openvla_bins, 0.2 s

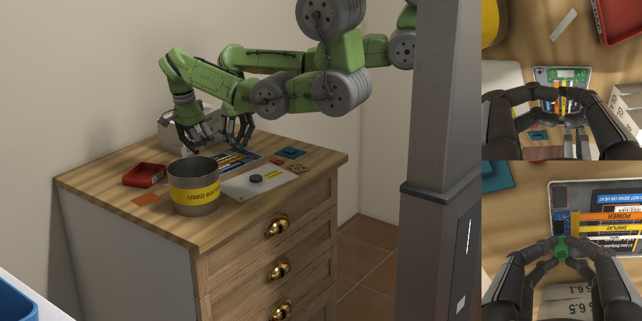R -8 -57 1809, 6 91 42, -76 31 -57, 7, tips 19 -11 146, 18 11 146, -18 12 146, -18 -13 146. L -124 -29 1665, 16 86 49, -64 -29 72, 0, tips 0 0 147, 18 -11 108, -18 -11 108, -18 11 108. Base. Camera 1628, -6 -91 -41

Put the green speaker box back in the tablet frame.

128 129 129 128 128 128 0 128 128 128 128 128 128 128 128 128 128 128 128 128 128 128 128 128 128 0 128 128 128 128 128 128 128 128 128 128 128 128 128 128 128
